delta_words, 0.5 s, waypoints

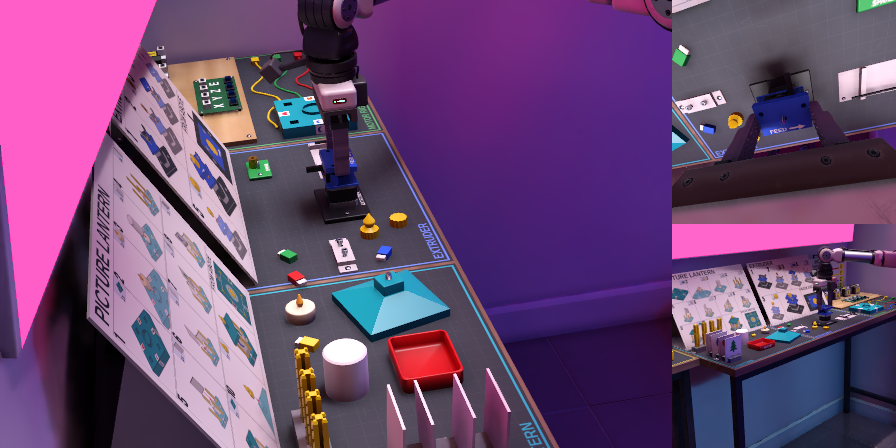R -42 682 1443, -1 100 0, -16 0 99, 63. Camera 763, -3 48 88, 100 7 0

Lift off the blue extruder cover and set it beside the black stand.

R right 13 up 27 away 8 close 10
